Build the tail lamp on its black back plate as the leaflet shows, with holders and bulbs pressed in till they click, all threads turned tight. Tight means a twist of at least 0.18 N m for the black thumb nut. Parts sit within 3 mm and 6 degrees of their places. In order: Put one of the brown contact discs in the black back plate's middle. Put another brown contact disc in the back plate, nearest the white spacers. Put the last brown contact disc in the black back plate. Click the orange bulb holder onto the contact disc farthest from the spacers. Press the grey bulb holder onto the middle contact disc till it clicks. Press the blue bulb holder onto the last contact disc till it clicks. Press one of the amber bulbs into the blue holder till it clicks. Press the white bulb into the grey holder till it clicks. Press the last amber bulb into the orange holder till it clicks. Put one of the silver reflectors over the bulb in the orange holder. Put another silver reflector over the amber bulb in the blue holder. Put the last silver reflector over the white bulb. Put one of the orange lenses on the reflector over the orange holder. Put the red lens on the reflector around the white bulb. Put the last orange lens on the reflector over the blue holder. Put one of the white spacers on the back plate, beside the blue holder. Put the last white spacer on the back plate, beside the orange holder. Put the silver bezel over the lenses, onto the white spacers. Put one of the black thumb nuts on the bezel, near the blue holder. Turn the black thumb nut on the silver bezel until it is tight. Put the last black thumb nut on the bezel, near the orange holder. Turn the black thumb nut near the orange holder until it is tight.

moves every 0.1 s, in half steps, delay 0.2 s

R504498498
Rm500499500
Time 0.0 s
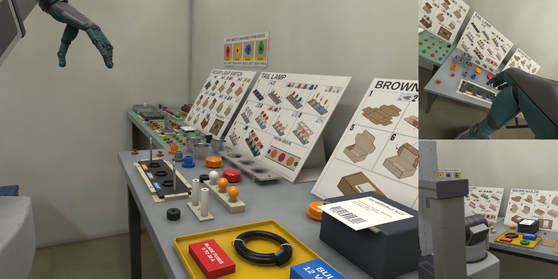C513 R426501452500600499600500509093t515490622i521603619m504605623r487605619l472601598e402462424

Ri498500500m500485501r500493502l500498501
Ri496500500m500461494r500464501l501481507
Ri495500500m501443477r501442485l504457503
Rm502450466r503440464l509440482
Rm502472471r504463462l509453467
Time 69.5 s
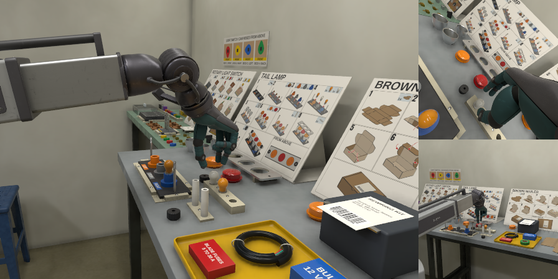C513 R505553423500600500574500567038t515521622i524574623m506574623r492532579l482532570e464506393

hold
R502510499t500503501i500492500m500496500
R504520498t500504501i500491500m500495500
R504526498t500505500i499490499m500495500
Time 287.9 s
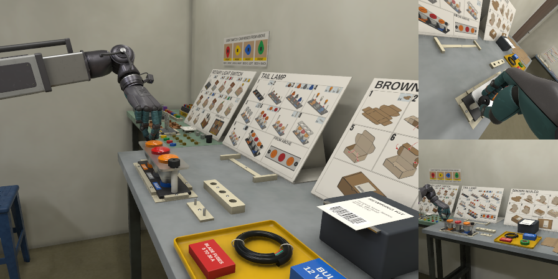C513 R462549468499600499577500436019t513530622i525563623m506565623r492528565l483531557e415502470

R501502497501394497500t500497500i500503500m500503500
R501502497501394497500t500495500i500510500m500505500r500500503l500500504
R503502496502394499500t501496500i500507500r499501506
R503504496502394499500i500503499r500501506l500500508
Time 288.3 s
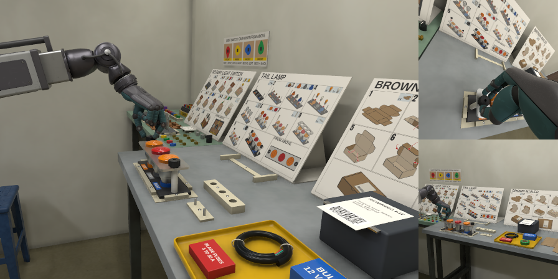C513 R461549468499600499600501507023t513528622i524566623m506567623r492528565l483531557e412502452

R505504497503394501500t501500500i500498499m501500500r499503507l500500507
R505504497503394501500r500502506l500501507
R504504498503400501500r499502505l500501506
R504502498503438501500t501500500r500501503l500501503
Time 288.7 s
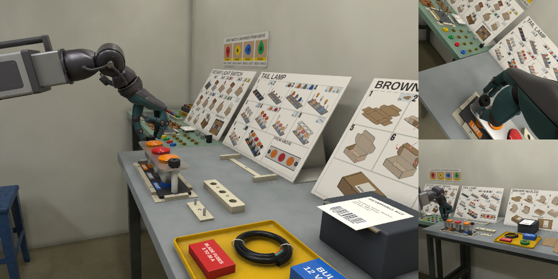C513 R461549468499600498564502577030t514525622i524570623m506570623r492530574l482531565e425503439

R504500498503478501500l500501502
Rl500501502
hold
Rt500502500m500499500
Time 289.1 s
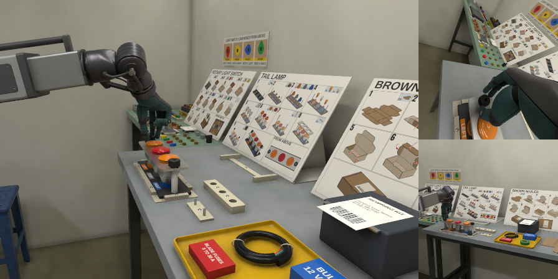C513 R462550468500600500531500595029t515525622i524570623m507570623r491531578l482532569e432503436

Rt500506500i500496500m500496500
hold
Rt500505500i500496500m500496500
Rt500500499i500496500m500496500
Ri500496500m500496500
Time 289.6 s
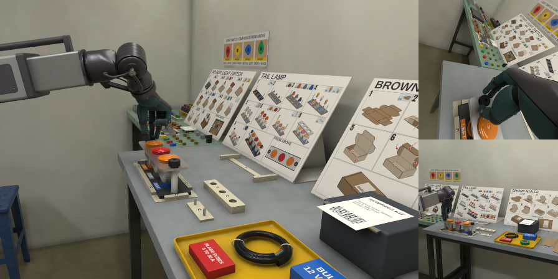C513 R462550468500600500531500595022t515529623i524566623m507566623r492531578l482532570e432503436

Ri500495499m500495500
Rt500505499i499499500m499499500
Rt501515496i499495499m499495498r500499497l501500498
Rt503524491i498490497m499491495r500499496l501499496
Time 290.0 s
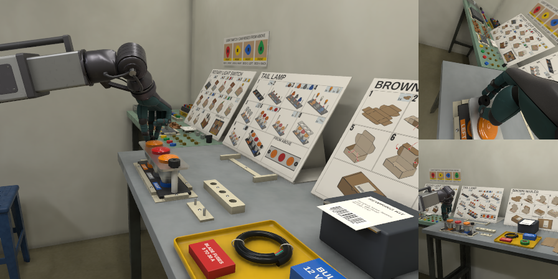C513 R462550468500600500531500595020t515528622i524563623m507563623r492531578l482532570e432503436

R502500499500504500500t503526490i498488497m499489495r500499496l502499496
R502498499500528500500t502517494i498492498m500493497r500499496l502499496
R499498498500552500500r500499496l502500496
R499500498500556500500r500499496l501499496
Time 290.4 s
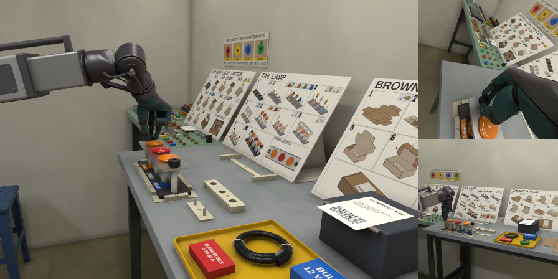C513 R462550468499600500540500592016t514531622i524563623m506562622r492530574l483531565e430503437

R501498497500550500500t506517494i499491498m500490496r500499496l501499496
R501498497500548500500t507519493i499490497m499488495r500499496l500499496
R501500497500546500500t508522491i498489497m499487494r500499496
R501500497499544498500t509523491i497489497m499486494r500499496
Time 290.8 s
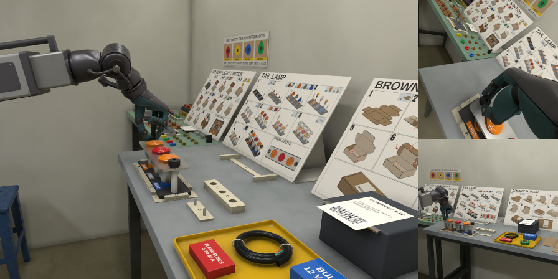C513 R462550468499600500572501569016t511531621i524562623m507564623r492529570l484530560e420503441

R501498497499544498500r500500496l500501499
R501498497500546500500m499487494l500501499
R501498497500544500500
R501500497500534500500t511523490r500500497
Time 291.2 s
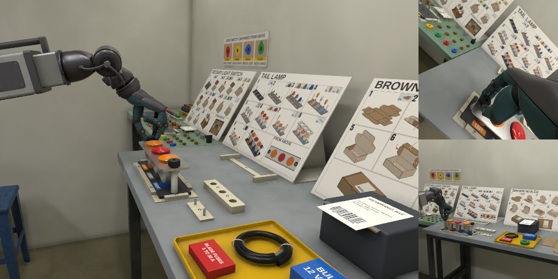C513 R461550468499600500591501541016t511532621i524562623m506563623r492529566l483531557e414504446

R501500497500522500500
R501498497500516500500
R501498497500516500500
R501500497500516500500t513523490i497488496m499486494l501500500
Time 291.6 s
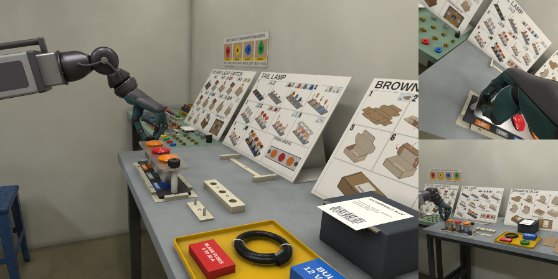C513 R461550468500600500597500523016t510532621i524562623m506564623r492528564l483531557e412504450

R501500497500516500500
R501498497500516500500
R501500497500500500500
Rt514523490i498487496
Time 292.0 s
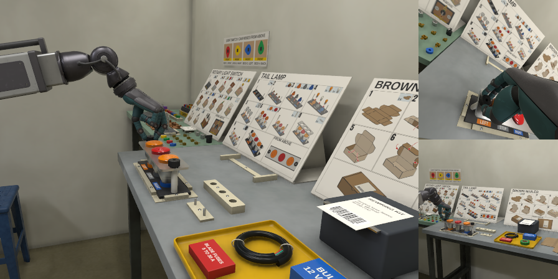C513 R461550468500600500599500512016t510532621i524563623m505563623r492528564l483531556e411504452

hold
hold
hold
R502500499500504500500
R501500502500518500500t513523490i497485496m500489495
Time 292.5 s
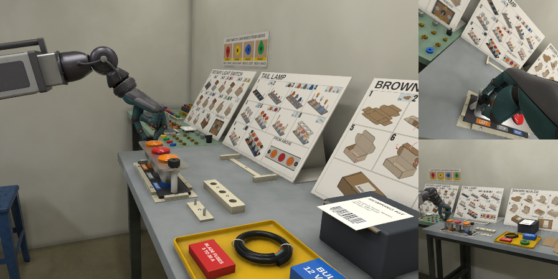C513 R461550468500600500599500515015t513532621i524563623m505562622r492528564l483531556e411504451

R501500502501530502500
R501500502501522502500
hold
hold
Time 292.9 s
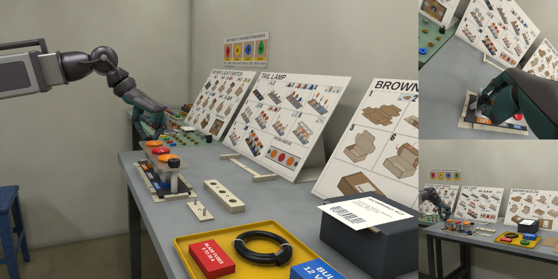C513 R461550468500600500600500502014t512532621i525563623m505561622r492528564l483531556e411504454

R500498500t512518493i497489497m501492497
Rt504506498i499496499m500497499r500500499
R501498502t500499500i500501500m499500500r500500501
R501496502m499500500r499500500
R500496500t501499500i500501500m500501500r500500499
R500494500i500501500r500500499
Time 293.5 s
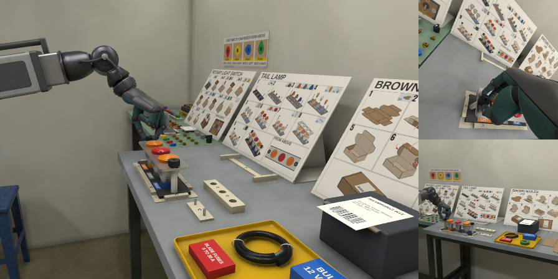C513 R461550468500600500600500500017t510530621i525564623m504562622r492528565l483531556e411503455

R502480499t501497500i500503500m500502499
R502464495t502493500i500506500m501507499r500500503l500499503
R503446480t503491500i499509500m501511500l499500508
R504432461500498500500r499502507l499500507
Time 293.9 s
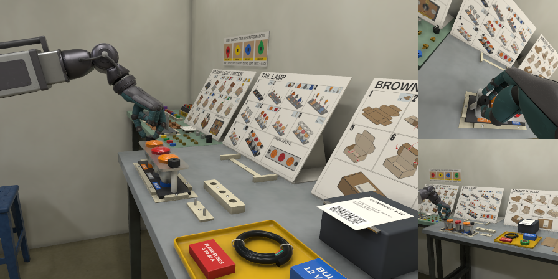C513 R461546468500600500600500500022t511528621i525567623m505565622r492528565l483531556e411500455

R505424445500496500500r499501506l499502509
R505426436500496500500t501498500m501501500l500502507
R504444448t501499501r500501503l500502506
R505464466r500501503
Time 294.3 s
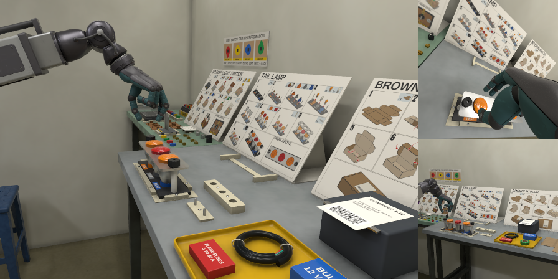C513 R462531459500600500600500502039t514521621i524574623m506575622r492530573l482531566e412487446

R504482482r500501503
R502496495498498501500
hold
R502500499500500500500
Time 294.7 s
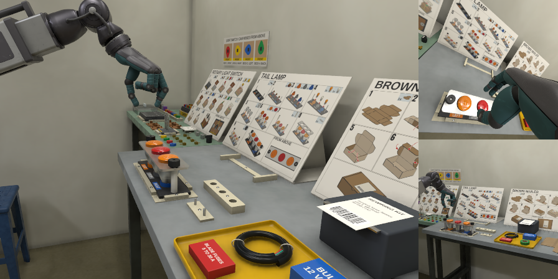C513 R462524453500600500600500503040t515520622i524575623m506575622r492531577l481532570e412483442

hold
hold
hold
hold
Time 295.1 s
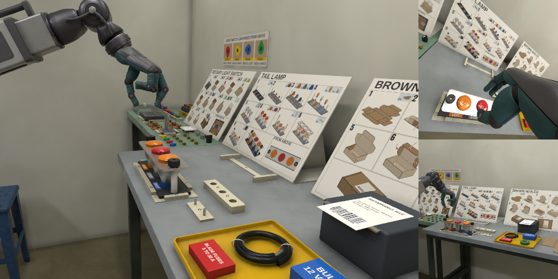C513 R462524453500600500600500503040t515520622i524575623m506575622r492531578l481532570e412483442

hold
hold
hold
hold
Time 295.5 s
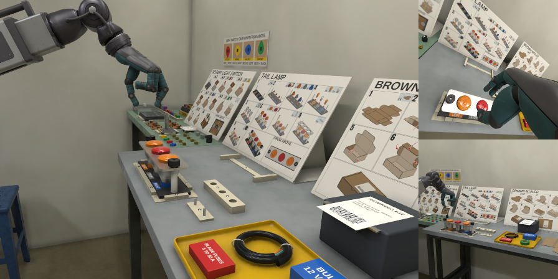C513 R462524453500600500600500503040t515520622i524575623m506575622r492531578l481532570e412483442

done
